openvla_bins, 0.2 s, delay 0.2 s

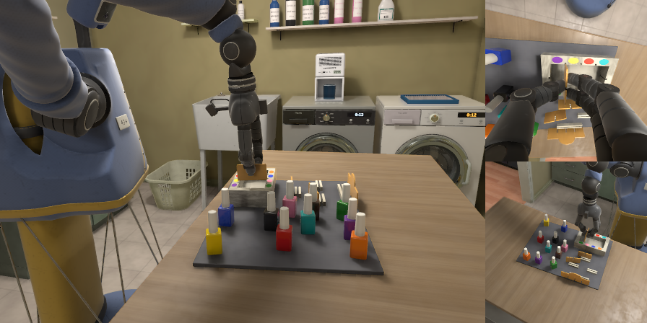R 19 8 849, 11 92 37, 13 -38 92, 0, tips 0 -11 175, 15 8 177, -15 9 177. Base. Camera 348, -3 -96 -29

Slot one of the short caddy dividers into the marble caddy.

128 132 129 126 131 126 0 128 128 128 128 128 128 128 128 128 128 128 128
